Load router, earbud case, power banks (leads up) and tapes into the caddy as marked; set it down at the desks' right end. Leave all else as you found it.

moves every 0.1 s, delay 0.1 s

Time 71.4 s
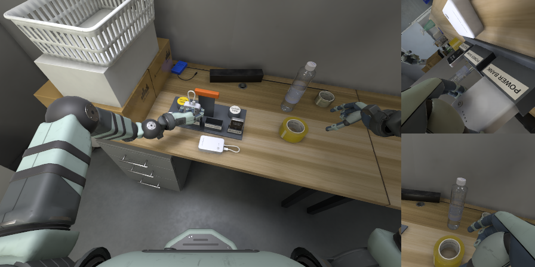C557 R599612332450582529551501586048t512498605i512581605m505537562r491534555e583519270 L488647371526522594404500527061t512497605i520423606m506423605r492464547e432579305 E500556

L500510498
L500505498
L499503499
hold
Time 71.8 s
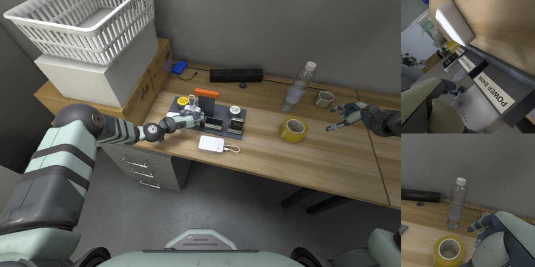C557 R599612332450582529551501586048t512498605i512581605m505537562r491534555e583519270 L489650371526522594404500527061t512497605i520423606m506423605r492464547e432582305 E500556

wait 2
Lt500485500i500508501m500506500
L499498498t501500500i500501500m500501500
L499498497t500501500i500499500m500499500
L498497497
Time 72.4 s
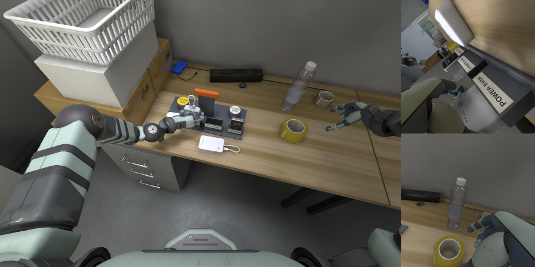C557 R599612332450582529551501586048t512498605i512581605m505537562r491534555e583519270 L488650371526523594404500527065t513499605i520422606m506422605r492464547e432582305 E500556

L498493495t499500500i500499500m500499500
L497489492t499500500i500499500m500498500e493491500
L492482485500499500500t499504500i500495500m500495500
L487477480499496500500t499509499i500492499m500492500r500501504
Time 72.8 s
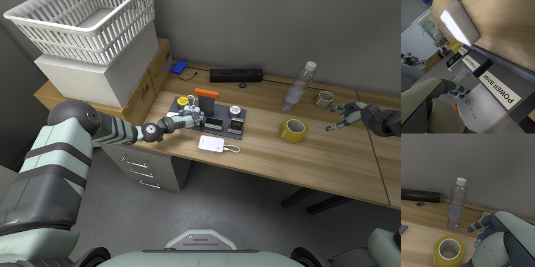C557 R599612332450582529551501586048t512498605i512581605m505537562r491534555e583519270 L487646368525522594403500526069t513501605i520420606m506420605r492464547e429577305 E500556

L486479482497491501500i500493499r500502506
L487486486494486501500t500505499i500495499r500502507
L488493490493484501500t501501500i500498500
L488496492493483500500i500501500r500500503
